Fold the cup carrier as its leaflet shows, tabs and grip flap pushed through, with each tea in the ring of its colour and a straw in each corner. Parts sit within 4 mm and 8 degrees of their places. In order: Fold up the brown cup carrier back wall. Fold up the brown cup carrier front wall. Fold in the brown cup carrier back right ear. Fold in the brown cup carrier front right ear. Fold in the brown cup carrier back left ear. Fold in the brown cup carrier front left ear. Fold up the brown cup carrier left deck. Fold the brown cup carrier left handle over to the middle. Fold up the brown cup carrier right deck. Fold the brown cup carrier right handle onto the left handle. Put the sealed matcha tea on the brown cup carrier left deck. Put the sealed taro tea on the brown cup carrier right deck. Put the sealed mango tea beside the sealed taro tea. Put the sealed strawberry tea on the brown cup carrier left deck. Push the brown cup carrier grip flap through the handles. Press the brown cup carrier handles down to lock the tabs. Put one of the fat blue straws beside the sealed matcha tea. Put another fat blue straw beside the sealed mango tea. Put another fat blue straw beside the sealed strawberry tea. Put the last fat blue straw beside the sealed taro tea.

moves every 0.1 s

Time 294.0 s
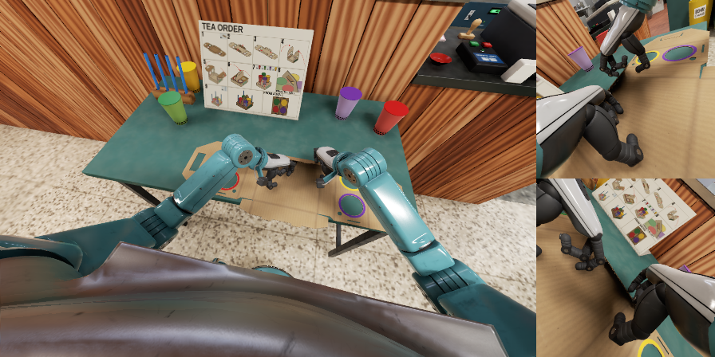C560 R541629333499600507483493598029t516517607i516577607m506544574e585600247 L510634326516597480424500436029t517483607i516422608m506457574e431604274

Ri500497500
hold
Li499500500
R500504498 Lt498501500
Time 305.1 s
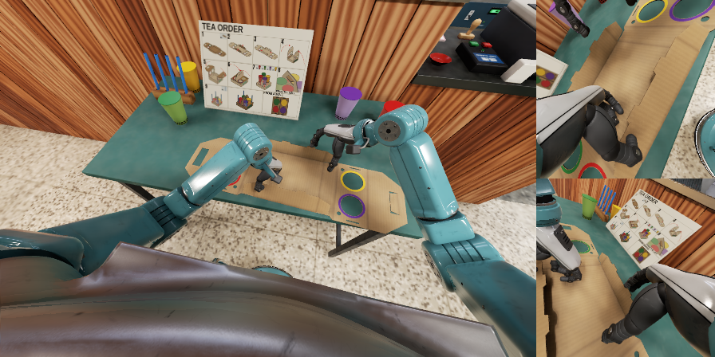C559 R540608336480598492466501594081t515498624i521593625m504596625e588592259 L497631320479593471444464425028t516483607i516423608m506457574e436601281

R518492522501515493500t500513500i500488500m500488500
R519501524501516492500t500513500i500488500m500488500
R519506524501516492500t500514500i500488500m500488500
R519510524501516492500t500512500i500488500m500488500 Lt499500499
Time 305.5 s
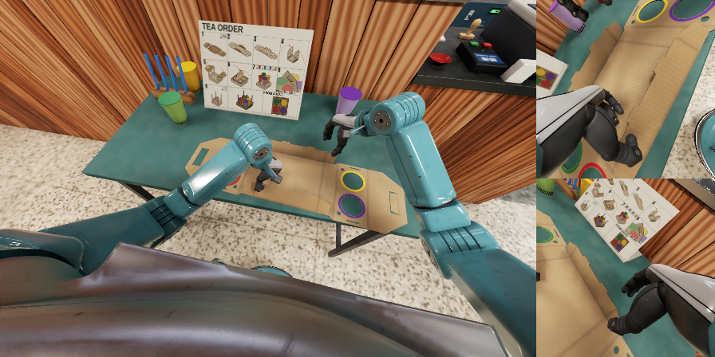C559 R549609346489599496490503599050t515515624i521578625m504581625e587589264 L497631320479593471444464425028t516483607i516423608m506457574e436601281

R519512524502516492500t500510500i500490500m500488500
R519513523502515492500t500503500i500495500m500495500
R517511521502514493500t500502500i500497500m500495500
R510507514501509496500t500503500m500497500
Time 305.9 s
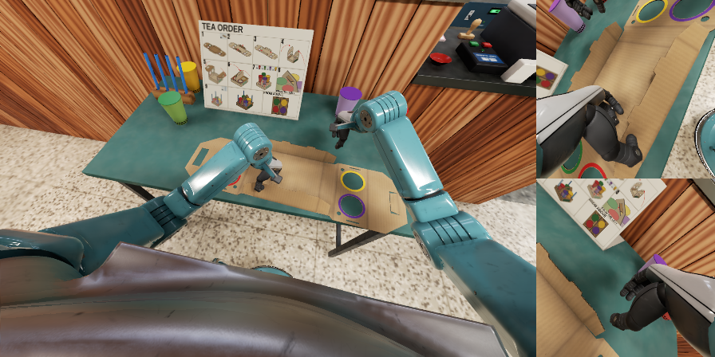C559 R557613355499600500511501599036t515521624i521571625m504572626e583588268 L497631320479593471444464425029t516483607i516423608m506457574e436601281

R503503505t500502499i500497499m500498499 Li499496501
Rt501511498i500491498m500496499
Rt500501500i500499500m500499500
Rt501507499i500497500m500497500
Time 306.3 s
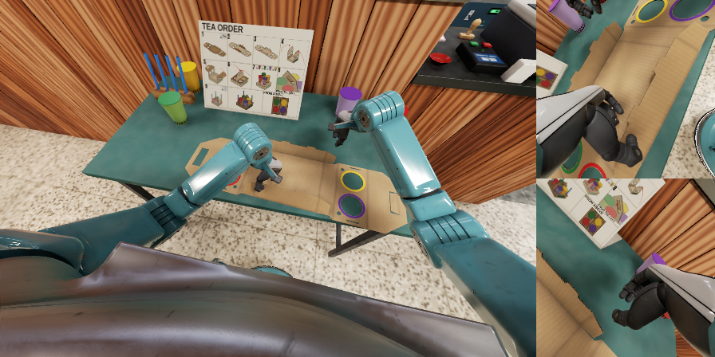C559 R557614356500600500512500599026t515527624i521566625m504569625e583588268 L497631320478593471444464426029t516483607i516423607m506457574e436601281

Rt500496501i500505501m500501500
hold
hold
hold
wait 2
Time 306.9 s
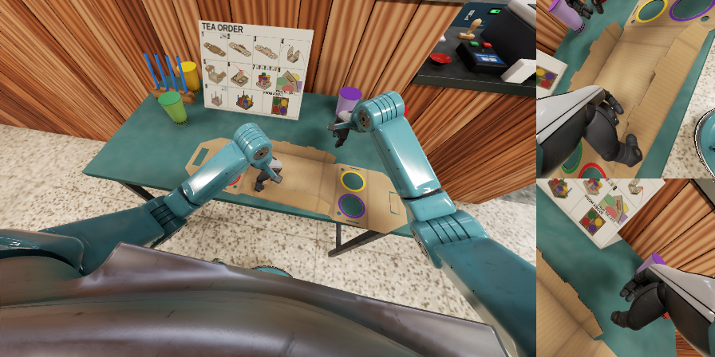C559 R557614355500600500512500599031t515524624i521570625m504570625e583588268 L497631320478593471444464426029t516483607i516423607m506457574e436601281

hold
hold
R501514501
R502527501500501500500 Lt500500499
R501532498 Li500496502
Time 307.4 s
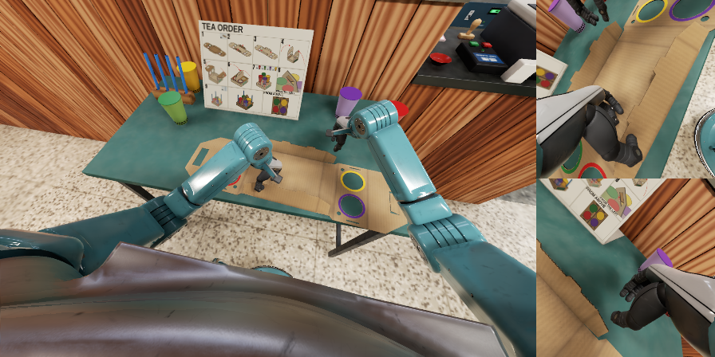C559 R557621355500600500513500599031t515524624i521570625m504570625e582589267 L497631320478593471444464426029t516483607i516423607m506457574e436601281

R500528494500501500500
R498517487
R495506482 Lt499500500i499495502
R491501481
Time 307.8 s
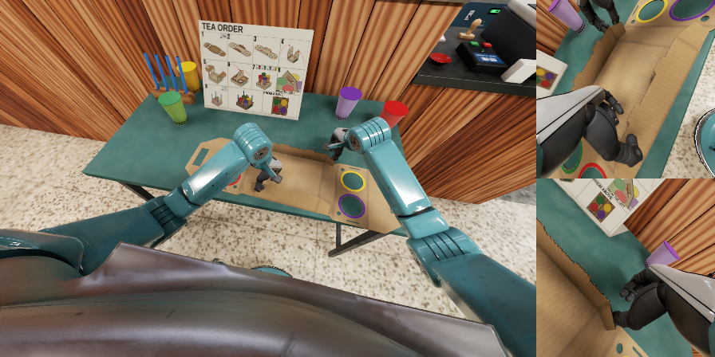C559 R556626349500600500513500599031t515524624i521570625m504570625e583593261 L497631320478593471444464426029t516483607i516423608m506457574e436601281

R488499483
R483498489
R480497495
R479497503
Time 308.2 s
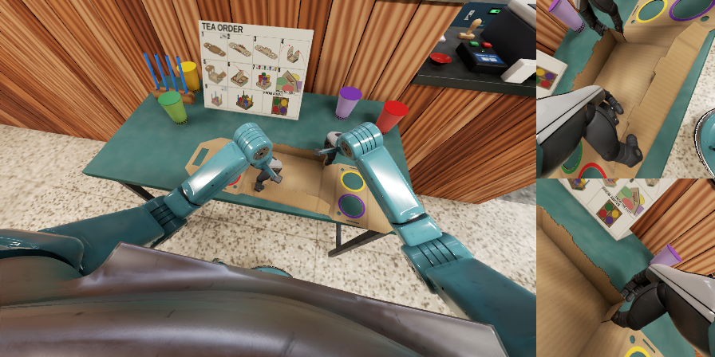C559 R549625345500600500513500599031t515524624i521570625m504570625e580596259 L497631320478593471444464426029t516484607i516423608m506457574e436601281

R481497508
R488498507
R496500503
hold
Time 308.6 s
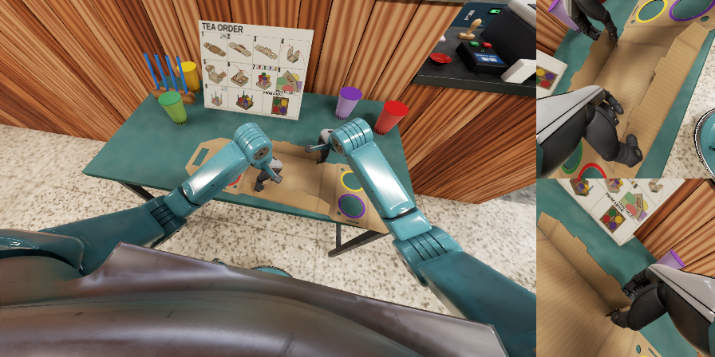C559 R545625347500600500513500599031t515524624i521570625m504570625e577595262 L497631320478593471444464426029t516484607i516423608m506457574e436601281

hold
R499500500500502500500i500496500m500496500
R498499500500503500500
R497499500500503500500i500495500m500496500e501498502
R498499499500503500500i500495500m500496500e503496503
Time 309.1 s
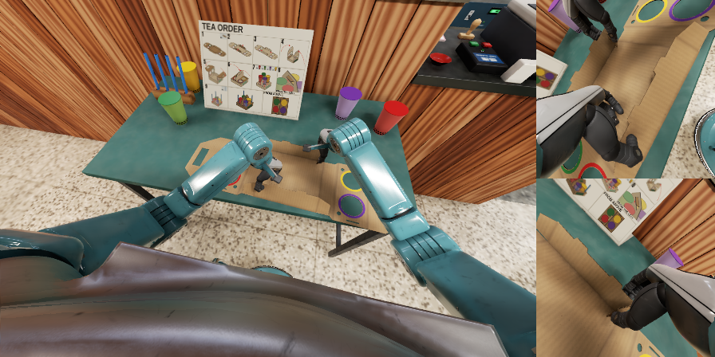C559 R544624347500600500517500599028t515523624i521566625m504566625e576595262 L497631320478593471444464426029t516484607i516423608m506457574e436601281

Ri500495500m500496500e502497502
R500500501500501500500i500495500m500496500
Ri501500500m500496500
Rm500496501
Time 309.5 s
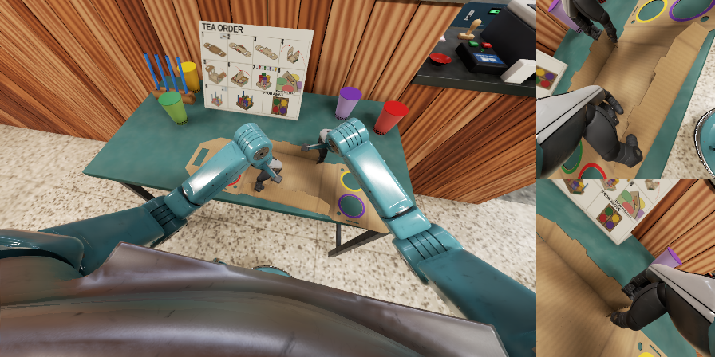C559 R544624347500600500519500598024t515523624i521562626m504562625e577595263 L497631321478593471444464426029t516484607i516423608m506457574e436601281

Ri500502500m500496500
Rt500505499i500496499m500500499
Rt501509498i499493498m500499498 Li499494501
hold
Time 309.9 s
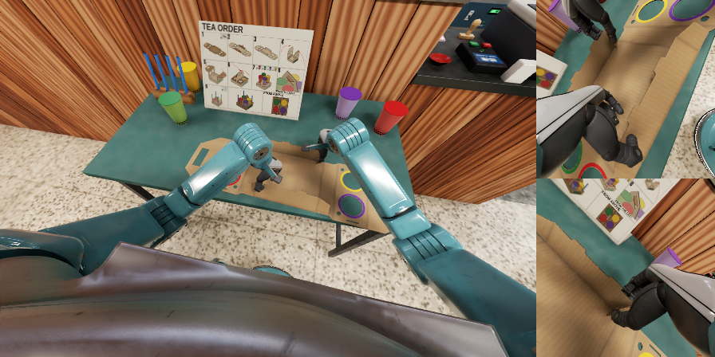C559 R544624347500600500519500598019t515526624i521561625m504560625e577595263 L497631321478593471444464426029t516484607i516423608m506457574e436601281

Ri500495499
Rt499501500 Lt500499500
Ri500496499
Rt499501500m500499500
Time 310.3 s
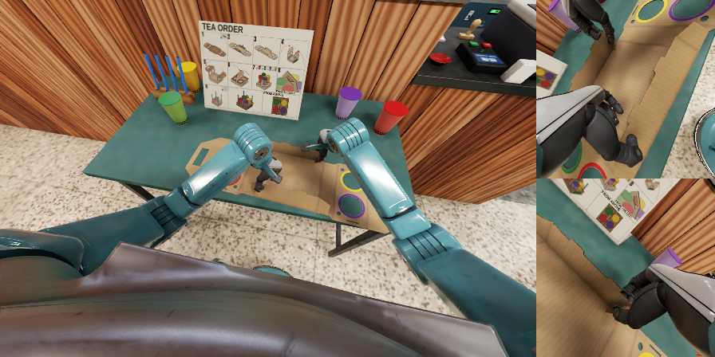C559 R544624347500600500519500598014t515530623i521558625m504559624e577595263 L497631320478593471444464426029t516483607i516423607m506457574e436601281

Rt500502500 Li499495502
Rt500503500m500499500
Ri500497499m500499500
Ri500496499m500499500
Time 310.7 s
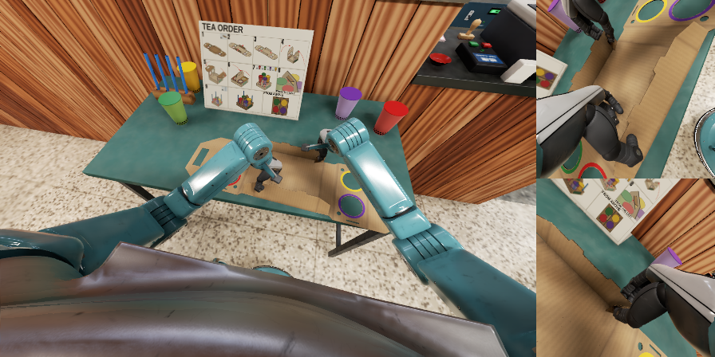C559 R544624347500600500519500598011t515531623i521557624m504558624e577595263 L497631320478593471444464426029t516483607i516423607m506457574e436601281

Rm500498500
Rt500502499i500496499
Rt500503499i500496499
Rt500504499m500499500
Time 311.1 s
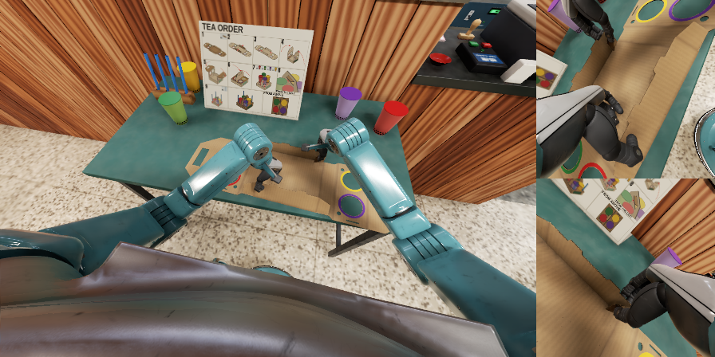C559 R544624347500600500519500598009t515532623i521556624m504557624e577595263 L497631320478593471444464426029t516483607i516423607m506457574e436601281

Rt500503500i499496499m500499500
Rt500503500i499496499
Ri499495499m500499500 Lt499500499
Rt500503500i500495499m500498500
